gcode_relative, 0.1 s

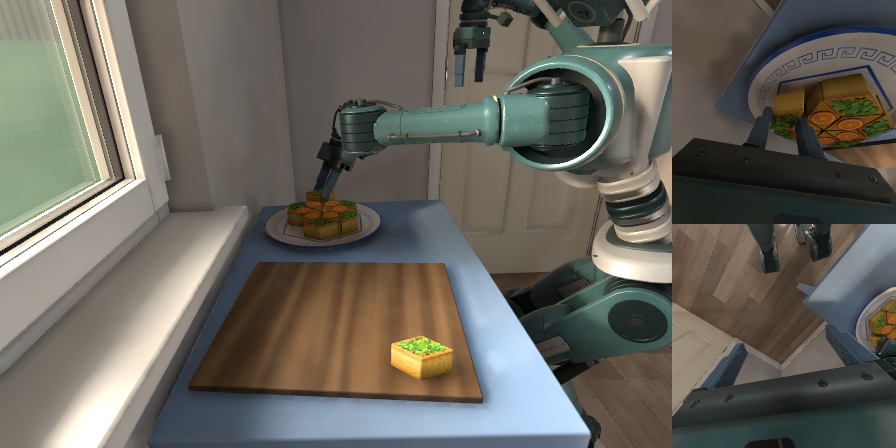R 337 -105 1068, 0 0 -100, 0 100 0, 110. L 568 226 820, 18 47 -87, -93 36 0, 33. Base. Camera -118 964 1163, 60 -69 -40, -77 -64 -5

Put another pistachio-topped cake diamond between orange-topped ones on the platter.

T2 G91 G1 X-0.2 Y0.1 Z-4.7 A0.0 B0.0 C0.0 S30.9
